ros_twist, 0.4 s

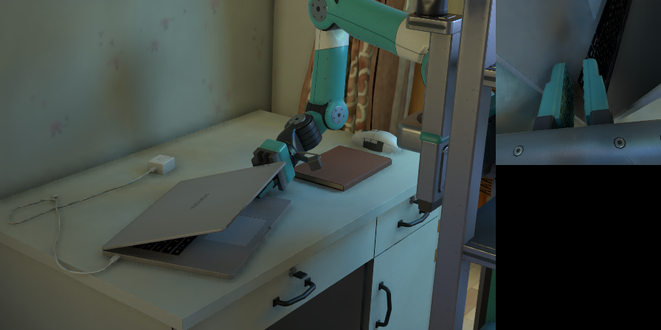R 589 41 32, 0 91 -41, 2 41 91, 13. Camera -384 1295 690, 58 -73 -36, -78 -62 1

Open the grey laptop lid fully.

twist: {linear: {x: 0.008, y: 0.004, z: 0.030}, angular: {x: 0.34, y: 0.27, z: -0.09}}
gripper: {position: 0.045}
